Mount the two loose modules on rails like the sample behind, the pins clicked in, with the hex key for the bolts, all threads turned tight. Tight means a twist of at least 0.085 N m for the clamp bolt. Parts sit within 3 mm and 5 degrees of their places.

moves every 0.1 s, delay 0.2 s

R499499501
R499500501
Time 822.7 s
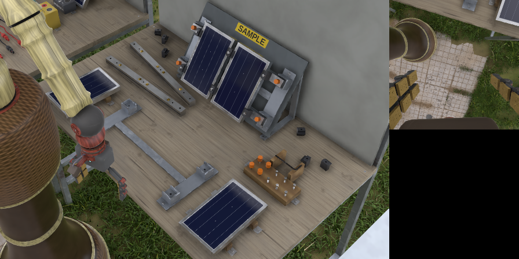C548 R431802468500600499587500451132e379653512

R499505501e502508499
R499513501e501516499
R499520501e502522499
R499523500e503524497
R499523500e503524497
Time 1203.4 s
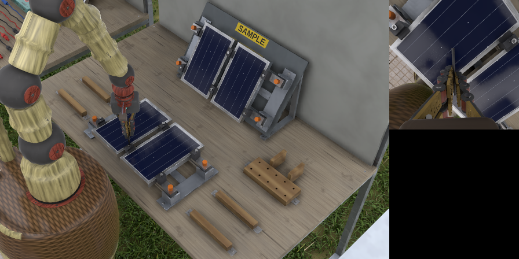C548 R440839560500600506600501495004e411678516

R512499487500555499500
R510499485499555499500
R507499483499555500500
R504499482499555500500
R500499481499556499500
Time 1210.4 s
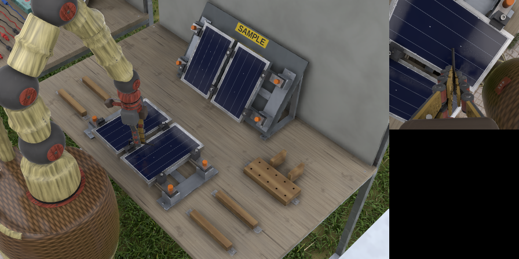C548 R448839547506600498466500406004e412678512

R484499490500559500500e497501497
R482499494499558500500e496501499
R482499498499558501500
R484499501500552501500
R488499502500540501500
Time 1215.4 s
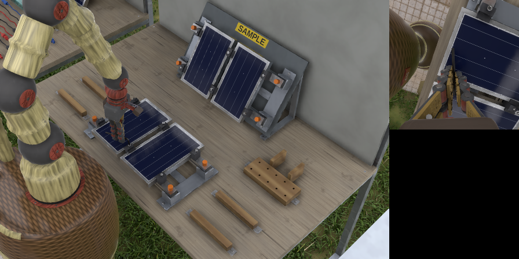C548 R431839555494600502540501592004e408678514

R518499504500558499500
R518499500500557499500
R518499497500556499500
R516499493500555499500
R515499490500555499500
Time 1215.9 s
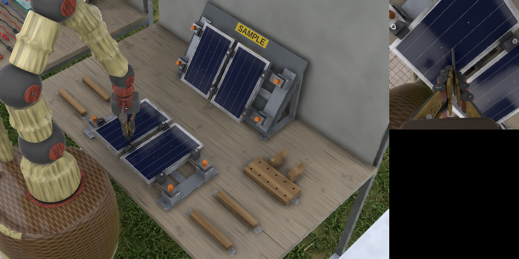C548 R440839560500600506600501495004e412678516

R513499487500555499500
R510499484500555499500
R507499482499556499500
R503499481499556499500
R499499481499556500500
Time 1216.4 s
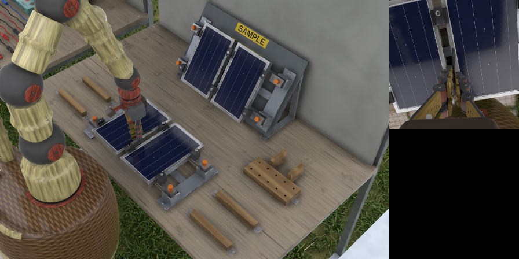C548 R448839556504600504556501417004e414678515

R496499481499557500500
R492499482499558500500e499501497
R489499484499558500500e498500498
R486499487499558500500
R483499490499559500500
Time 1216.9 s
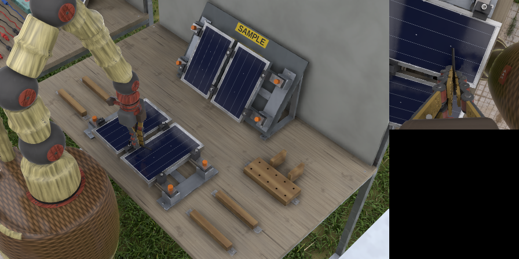C548 R447839545505600497445501416004e412678512

R482499494499559500500
R481500498500558501500
R484500501500551501500
R488499503500539501500
R494499502500521501500
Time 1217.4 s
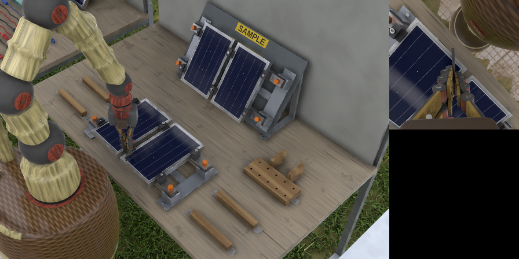C548 R439839542500600494401501510004e408678509

R499497499500503500500
R504496497501485500500
R508495495501471500500
R513495496501459500500
R517496498500449500500
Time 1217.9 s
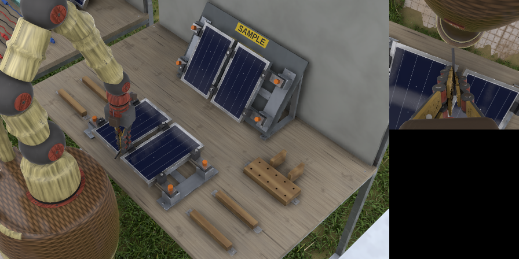C548 R436839542498600494407500536004e407678509

R518497502500443500500
R517498506500442500500
R515498508500442500500
R513498511500442500500
R509498514501442500500
